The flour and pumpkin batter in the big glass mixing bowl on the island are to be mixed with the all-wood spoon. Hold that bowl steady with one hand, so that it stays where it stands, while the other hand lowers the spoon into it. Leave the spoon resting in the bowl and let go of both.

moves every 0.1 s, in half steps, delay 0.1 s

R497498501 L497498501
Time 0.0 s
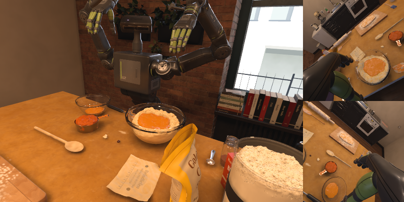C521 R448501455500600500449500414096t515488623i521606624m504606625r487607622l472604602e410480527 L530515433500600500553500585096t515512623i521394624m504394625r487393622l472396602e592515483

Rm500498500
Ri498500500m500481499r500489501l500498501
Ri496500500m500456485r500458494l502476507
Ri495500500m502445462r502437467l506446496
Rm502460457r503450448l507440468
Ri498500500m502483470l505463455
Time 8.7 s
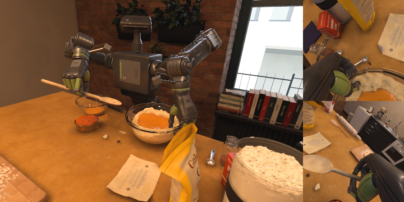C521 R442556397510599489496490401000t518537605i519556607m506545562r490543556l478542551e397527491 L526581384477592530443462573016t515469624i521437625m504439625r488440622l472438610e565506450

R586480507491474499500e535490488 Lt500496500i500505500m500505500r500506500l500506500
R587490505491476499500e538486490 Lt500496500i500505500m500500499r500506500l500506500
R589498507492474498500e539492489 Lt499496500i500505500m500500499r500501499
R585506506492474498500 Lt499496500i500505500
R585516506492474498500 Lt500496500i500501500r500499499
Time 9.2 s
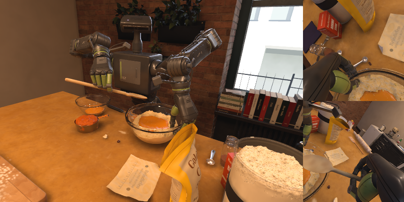C521 R469554398514598484523481404000t518537605i519556607m506545562r490543556l478542551e408524487 L527581383477592530443462573006t515463624i521443626m504441625r487444622l472447610e565506450

R580530506490476497500 Lt500495500i500500499
R574540505491476495500t503519488i505480484 Lt500495500i500500499
R562554502493480496500 Lt500498499i500505499m500501500
R548566501495486497500 Lt501495497i500508498m500502499r500501500
R531564502498492499500e520532491 Lt501491496i499510497m500504498r500502499
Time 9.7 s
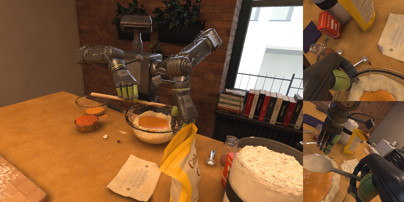C521 R487565398520596481539475412000t518537605i519556606m506545562r490543556l478542551e414532483 L526581384477592530443462573002t515459624i521443626m504441625r487443622l472447610e565506450

R514550504
R505532503 Li499507498m500502499
R501518503498500499500 Lt501492497
Li500508497l501501499
R497500505
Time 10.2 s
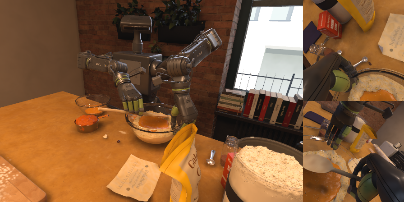C521 R491576397521596481541474413000t518537605i519556606m506545562r490543556l478542551e416539482 L527581383477592530443462573000t515458623i521444626m504442625r487444621l472447610e565506450

hold
hold
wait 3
R497496505
hold
hold
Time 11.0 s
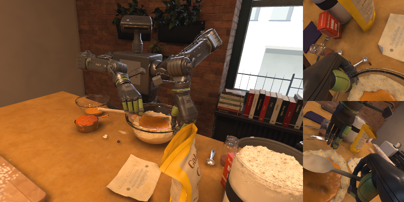C521 R491576397521596481541474413000t518537605i519556606m506545562r490543556l478542551e416538482 L527581383477593530443462573000t515458623i522444626m504442625r487444621l472447609e565506450

hold
R500508504
R498520503 Li499509497r501501500l499501500
R499520506
R499510506t502515492i504484489
R498504503t500505498i501494497
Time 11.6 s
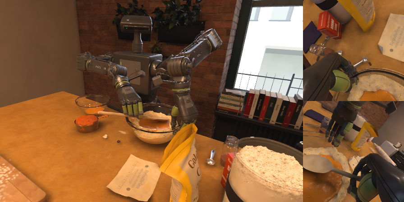C521 R491580398521596481541474413000t518537605i519556606m506545562r490543556l478542551e415541481 L527581383477592530443462573000t515458623i522444626m504442625r488444622l472447609e565506450

Rt500499500i500501500
Rt500497501i499503500
Rt500496501i499504500 Lt501494498r500502499l501500500
Rt500491500i499510500m500499505r500498504l500498504
Rt500492502m500498507l500499503
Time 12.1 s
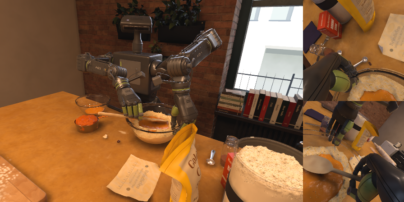C521 R490581397521596481541474413006t518532606i518560607m506545562r490543556l478542551e415541481 L527581383477592530443462573000t515458623i522444626m504442625r488444621l472446610e565506450

Rt499496500i499506501m500499508r500498507l501498506
Rt499495500i499506501m500500506l500499503 Lt501495499i499507498m500502500r500501500
R499492506t499493500i499507500m500500505r500500504l500500503 Lt500498499i500502499m500501500
R496486507r500500503l500500502 Lt500501500i500499500m500499500r500499500l500499500
R495470509t500497500r500500503l501499502 Lt500503500i500497500m500497500r500497500l500497500
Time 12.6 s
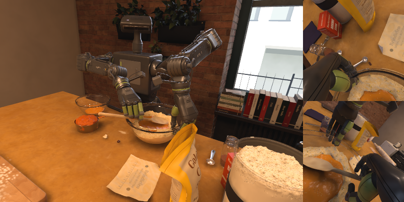C521 R491580398520596481541474413020t517522607i517572608m506543573r490541563l478540557e415541481 L527581383477592530443462573001t515458624i521443626m504442625r488444622l472446610e565506450

R494454510i500501500l501500501 Lt500505500i500495500m500495500r500495500l499495500
R491432511l500500501 Lt500518501i500483499m500485500r500485500l501482500
R487416513l500500501e500456507 Li500485499r500489500l500485500
R487412513e500448512 Lt500513500i500491499m500493500r500490500
R489416514e503444514 Lt500505500i499500500m501500500r500497500l500495499
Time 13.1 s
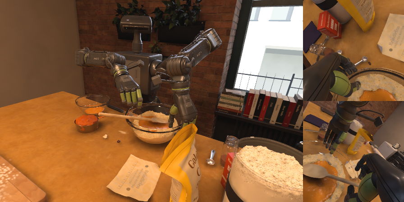C521 R488566400521596481541474413025t517519607i516575607m506543574r490541566l478539559e414533483 L526580384477592530443462573030t515473625i522428625m504428625r488431622l472431610e565506450

R491436511e507456511 L502492501t500505500i500498500m500498500r500495500l500493500
R493458508 L504482498l500494500
R497478505 L508460491i500498500
L514440485
L517420480
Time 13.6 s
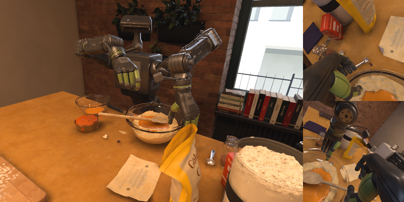C521 R486551401521596481541474413025t517519607i516575607m506543574r490541566l479539560e414524486 L528577382477592530443462573041t515481624i521425625m504425625r487425622l472422609e564505451

L520414477
L516430481
L511452490
L504476498
hold
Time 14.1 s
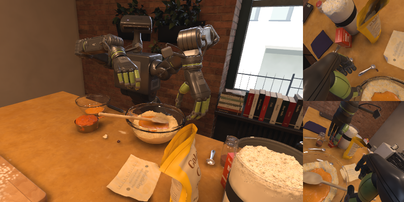C521 R486551401521596481541474413025t517519607i516575607m506543574r490541566l479539560e414524486 L532558376477593530443462573041t515481624i521425625m504425625r487425622l472422609e561502451

hold
hold
L500496504
L500494504
hold
L500496504
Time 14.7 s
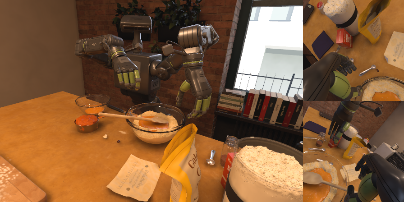C521 R486551401521596481541474413025t517519607i516575607m506543574r490541566l479539560e414524486 L532557376477593530443462573041t515481624i521425625m504425625r487425622l472422609e561502451

hold
hold
hold
hold
hold
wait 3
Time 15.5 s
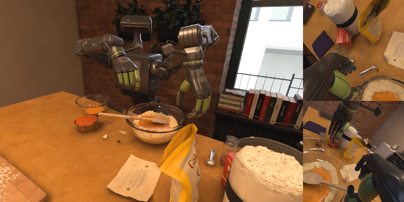C521 R486551401521596481541474413025t517519607i516575607m506543574r490541566l479539560e414524486 L532557376477593530443462573041t515481624i521425625m504425625r487425622l472422609e561502451

hold
hold
hold
hold
hold
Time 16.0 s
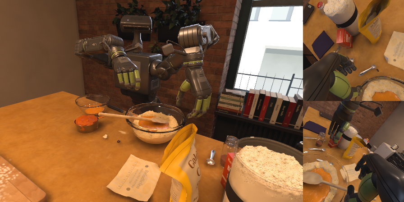C521 R486551401521596481541474413025t517519607i516575607m506543574r490541566l479539560e414524486 L532557376477593530443462573041t515481624i521425625m504425625r487425622l472422609e561502451

hold
hold
hold
hold
hold
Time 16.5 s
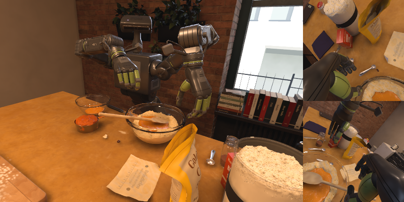C521 R486551401521596481541474413025t517519607i516575607m506543574r490541566l479539560e414524486 L532557376477593530443462573041t515481624i521425625m504425625r487425622l472422609e561502451

done
